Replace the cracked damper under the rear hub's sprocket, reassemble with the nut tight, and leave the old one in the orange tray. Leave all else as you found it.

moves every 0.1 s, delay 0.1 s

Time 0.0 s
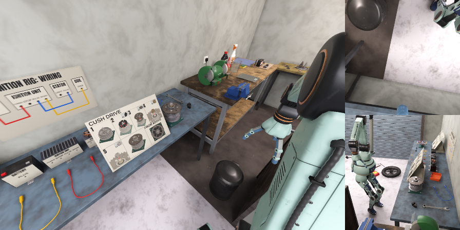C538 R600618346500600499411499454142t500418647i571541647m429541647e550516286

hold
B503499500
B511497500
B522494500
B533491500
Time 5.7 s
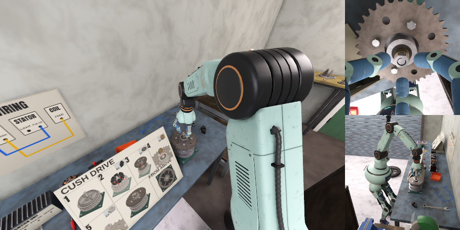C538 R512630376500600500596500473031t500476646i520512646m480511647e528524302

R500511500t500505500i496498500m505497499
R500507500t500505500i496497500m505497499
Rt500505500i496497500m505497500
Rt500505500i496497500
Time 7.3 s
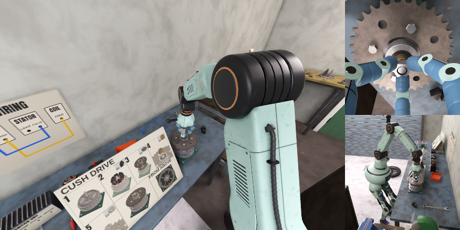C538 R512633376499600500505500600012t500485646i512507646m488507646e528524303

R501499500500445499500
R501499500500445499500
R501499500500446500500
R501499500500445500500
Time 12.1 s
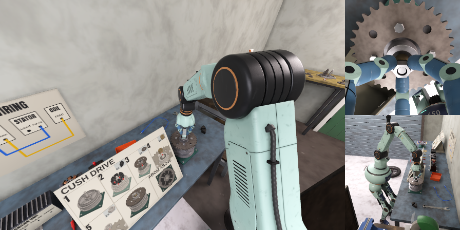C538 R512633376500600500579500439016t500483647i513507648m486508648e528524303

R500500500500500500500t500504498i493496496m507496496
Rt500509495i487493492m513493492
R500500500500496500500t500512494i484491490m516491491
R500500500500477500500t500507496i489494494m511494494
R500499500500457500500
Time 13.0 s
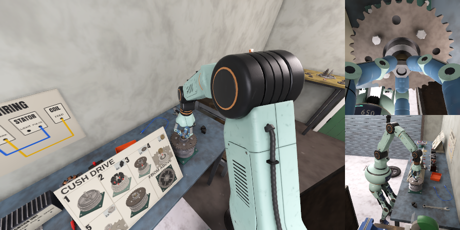C538 R512633376500600500595500531014t500484646i512507647m487507646e528525303

R500499499501446500500
R500499499501446500500
R501499499500446500500
R501499500500446499500
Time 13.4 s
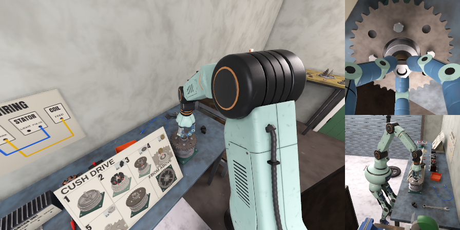C538 R512633376500600501551500586013t500484646i512507647m487507646e528524303

R501499500500446499500
R501499500500445499500
R501499500500446500500
R501499500500446500500
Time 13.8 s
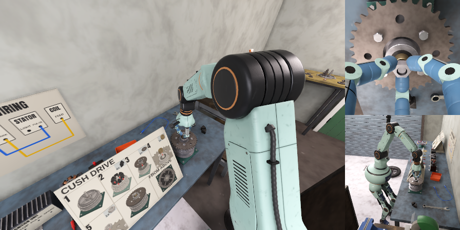C538 R512633376500600500462500592013t500484646i512507647m487507646e528524303

R501499500500446499500
R501499500501445499500
R501499500501446500500
R501499500500446500500
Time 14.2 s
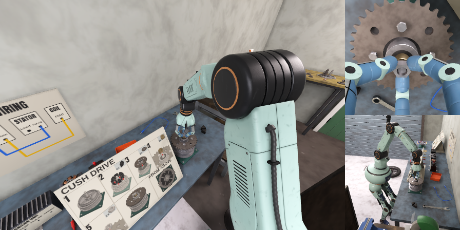C538 R512633376500600500406499533013t500485646i512507647m487507647e528524303

R501499501500447499500
R501499501500447499500
R501499501501447499500
R501499501501446500500i485490491m515491491
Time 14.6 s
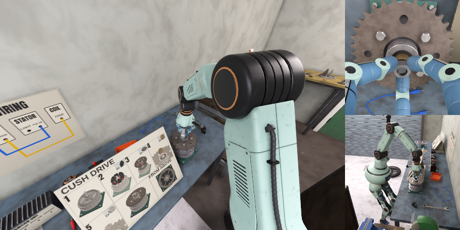C538 R512633376500600500411500455013t500485646i512508647m487508647e528524303

R501499501500445500500
R500499501500446499500t500507497i489492494m511493494
R500499501501447499500t500502499i496497498m504498498
R500499501501450500500t500499500i501501500m499501500
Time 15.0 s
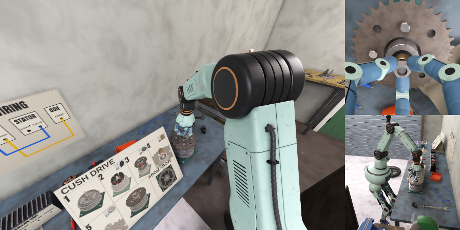C538 R512633376500600500474500404014t500485646i513508647m486508647e528524303

R500499500500468500500t500497500i503502500m497502500
R500500500500489500500t500495500i504502500m496502500
hold
R500500500500500500500t500498500i504502500
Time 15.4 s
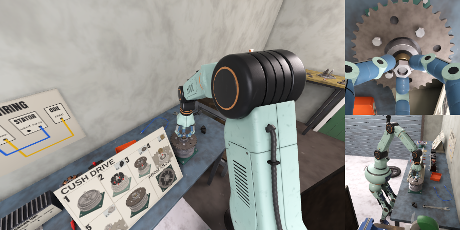C538 R512633376500600500502500400023t500480646i516510647m483510647e528524303

R500500500500504500500
R500500500500523500500
R500500500500543500500t500499501i501500500
R500500500500552500500
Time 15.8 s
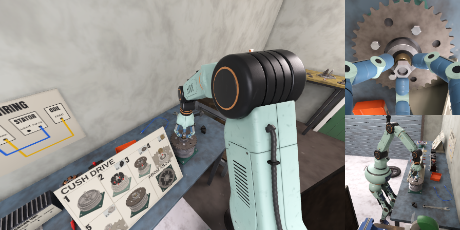C538 R512633376500600500468500405026t500479646i519511647m482510647e528524303

R500500500500554500500
R500500500500554501500
R500500500500555501500
R500500500499554501500
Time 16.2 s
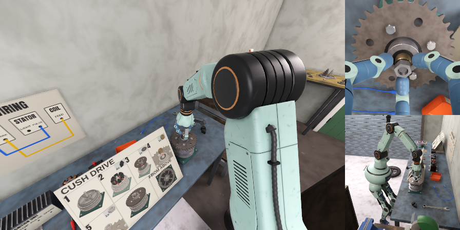C538 R512633376500600501409500459027t500478647i519511647m482510647e528524303

R500500500499554500500
R500500500500554500500
R500500500500553500500
R500500500500554501500
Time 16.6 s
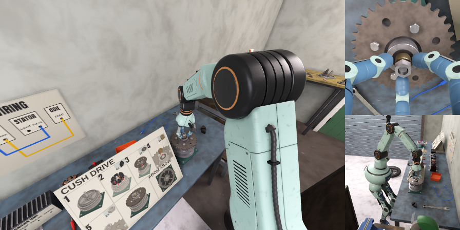C538 R512633376500600500408500539027t500478647i519511647m482510647e528524303

R500500500500555501500
R500500500500554501500
R500500500500553500500
R500500500500553500500
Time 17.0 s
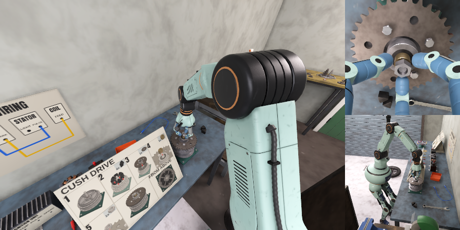C538 R512633376500600500466500594027t500478647i519511647m482510647e528524303

R500500500500555501500
R500500500500555501500
R501500500500555501500
R500500500500554501500
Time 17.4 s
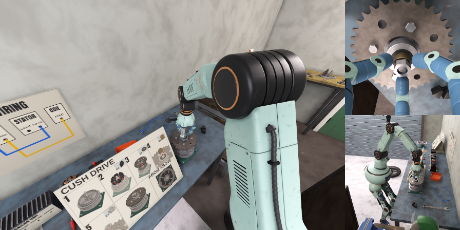C538 R512633376500600500538500592027t500478647i519511647m482510647e528524303

R500500500499554500500
R500500500499553500500
R500500500500554501500
R500500500501555501500
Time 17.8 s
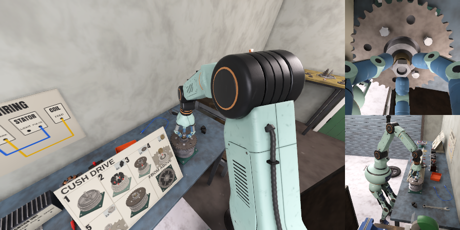C538 R512633376500600500597500524027t500478647i519511647m482510647e528524303

R500500500500553500500t500506500i495497500m505497500
R500500500500554500500
R500500500500550500500t500506499i495497499m506497499
R500499500500531500500t500501499i494497499m501499499
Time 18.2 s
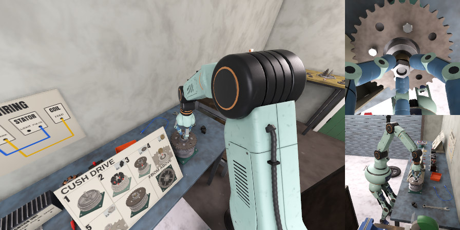C538 R512633376500600500589500455019t500483647i515509647m485509647e528524303

R500500500500511500500
R500500500t500502499i499499499m503498499
Rt500507497i495497496m509495496
R500500500500496500500t500510496i491495494m513493494
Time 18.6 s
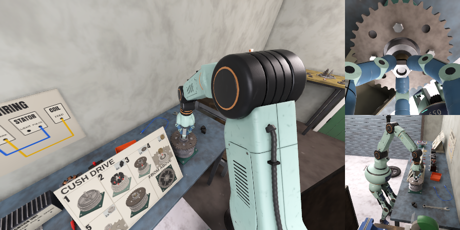C538 R512633376500600500579500439015t500484647i513507646m486508647e528524303

R500500500500477500500i490494495
R500499500500456500500
R500499500500447500500t500509496i490494494m512493493
R500500500500446499500t500510495i488493493m513492492
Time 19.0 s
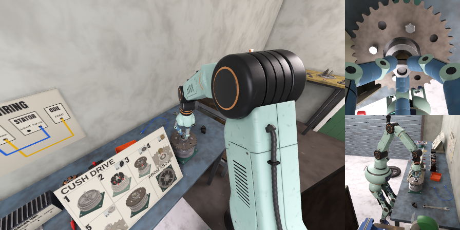C538 R512633376500600500600500490014t500484646i513507646m487508647e528524303

R500500500500446499500t500512495i487492493m515491492
R500499500500446500500t500512494i486492492m515491491
R501499500500446500500
R501499500500445500500
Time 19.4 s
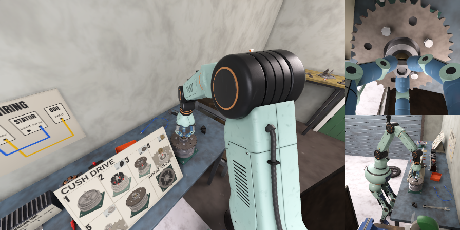C538 R512633376500600500575500566013t500485646i512507646m487507646e528524303

R500499500500446500500
R501499500500446500500
R501499500501446499500
R501499500501446499500
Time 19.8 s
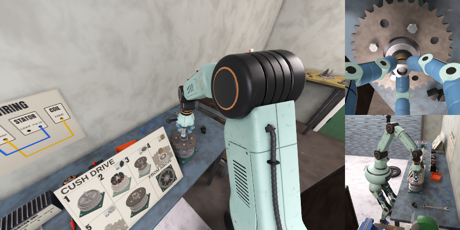C538 R512633376500600500501500600013t500485646i513507646m487507646e528524303

R501499500500446499500
R501499500500446500500
R501499500500445500500
R501499500500445499500
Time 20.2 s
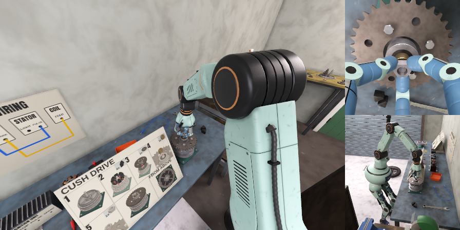C538 R512633376500600500427500568013t500485646i513507646m487508646e528524303

R501499500500447499500
R501499500500445499500
R501499500500446500500
R501499500500446500500
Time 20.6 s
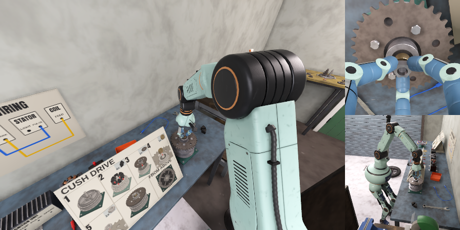C538 R512633376500600500400500492013t500485646i512508646m487508646e528524303

R501499501501446500500
R500499501501446499500
R500499500501446499500
R500499500500446500500t500508497i489493494m511493494
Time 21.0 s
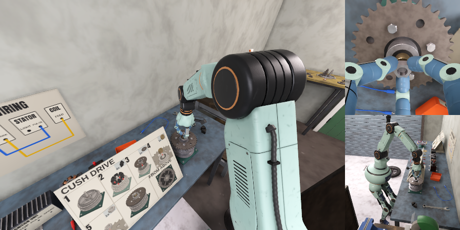C538 R512633376500600500439500421013t500485646i512508646m487508646e528524303

R501499500500446500500t500503499i496498498m504498498
R500499501501449499500t500499500i501501500m499501500
R500500500501469499500t500497500i503502500m498502500
R500500500500490500500t500496500i504502500m497502500
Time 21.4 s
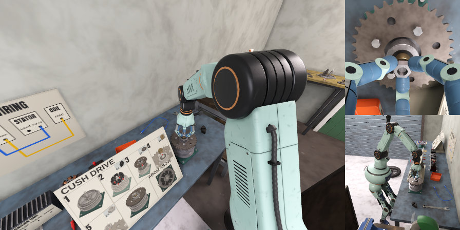C538 R512632376500600501501501400018t500483646i514509646m485509647e528524303

hold
Ri503501500m498501500
R500500500500504500500t500498500m498501500
R500500500500523500500i502500500
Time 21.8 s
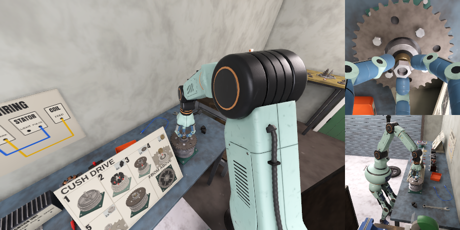C538 R512632376500600500500500400024t500480646i517511646m482511647e528524303

R500500500499543501500
R500500500499552501500
R500500500500554500500
R499501500500554500500
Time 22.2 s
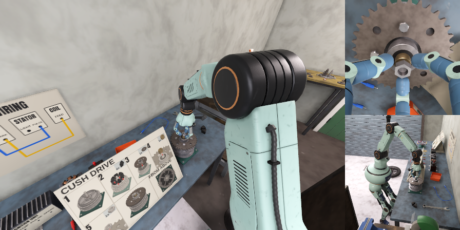C538 R512632376500600500434500425026t500479646i518511646m481511647e528524303

R500500500500554500500
R500500500500554500500
R500500500499554501500
R500500500499555501500
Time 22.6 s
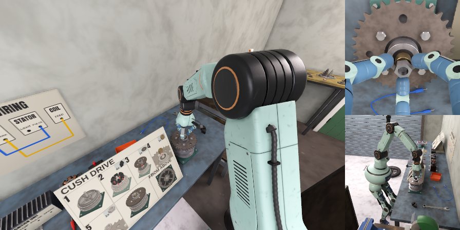C538 R512633376500600500400500499026t500479646i518511646m481511647e528524303

R500500500500554500500
R500500500500554500500
R500500500500554500500
R500500500500554501500
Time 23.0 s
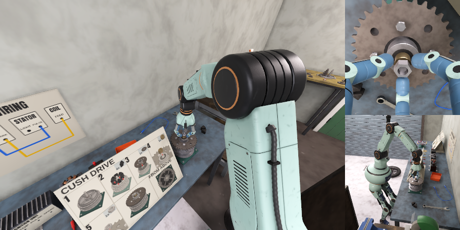C538 R512633376500600500431500573026t500479646i518511646m481511647e528524303

R500500500500554501500
R500500500499554500500
R500500500499554500500
R500500500500553501500
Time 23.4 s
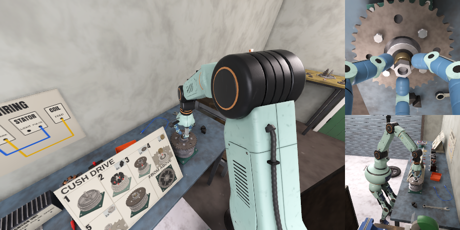C538 R512633376500600499507500600026t500479646i518511646m481511647e528524303

R500500500500554501500
R500500500500553500500
R500500500500555500500
R500500500500554500500
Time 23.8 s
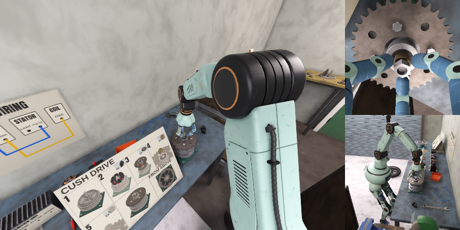C538 R512633376500600500578500563026t500479646i518511646m481511647e528524303

R500500500500555500500
R500500500500554500500
R500500500500554501500t500505500i496498500m505497499
R500500500500554501500
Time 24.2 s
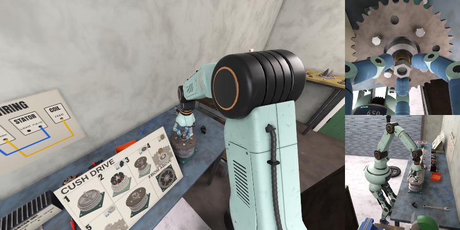C538 R512633376500600500599500484025t500480647i518510646m482511647e528524303

R500500500500550500500t500505500i496498500m505497500
R500500500500531500500i496498500m504498500
R500500500500510500500t500499500i496498500m499500500
Rt500501500i500499500m501499500
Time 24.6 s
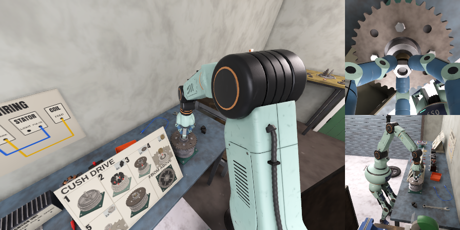C538 R512633376500600500580500440017t500483647i514508647m486509647e528524303

Rt500506498i495497497m507496497
R500500500500496500500t500510496i490494494m512493494
R500500500500477500500
R500500500500456500500
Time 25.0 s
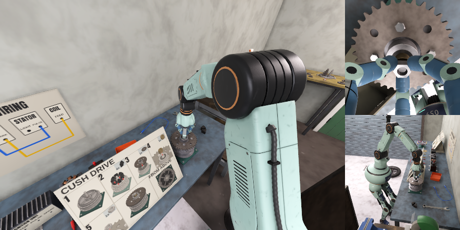C538 R512633376500600500588500452014t500485647i513508646m487508647e528524303

R500499500500447499500t500509496i490494495m511493494
R500499500500447499500t500510495i488493494m513493493
R500500500500447500500t500511495i487492493m515492492
R501500500500446500500t500512494i487492492m515492491
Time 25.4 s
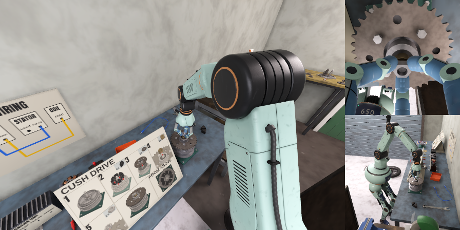C538 R512633376500600500595500531014t500485646i512508646m487508646e528524303

R501499500500445500500
R500499500500445500500
R500499500500446500500
R501499500501446500500
